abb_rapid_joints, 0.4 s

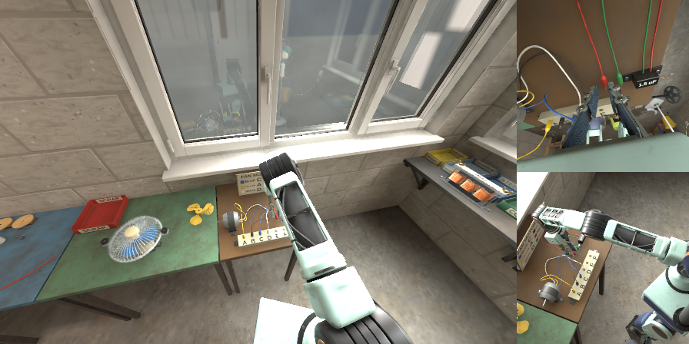R joints -29 78 -22 56 21 75 -15, 527 160 802, -39 -16 -91, 40 -92 -1, 23. Torso joints 440. Base. Camera 1 151 1582, 72 14 -68, 19 -98 0
MoveAbsJ [-28.8,78.5,-21.8,55.6,20.7,74.6,-14.9], vmax, fine, tool0;
g_MoveTo 22.8;
Set_torso [440.3];
Set_base [0.0,0.0,0.0];

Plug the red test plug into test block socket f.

MoveAbsJ [-28.4,79.8,-21.6,54.5,20.6,73.2,-15.3], vmax, fine, tool0;
Set_base [0.0,-0.1,0.0];
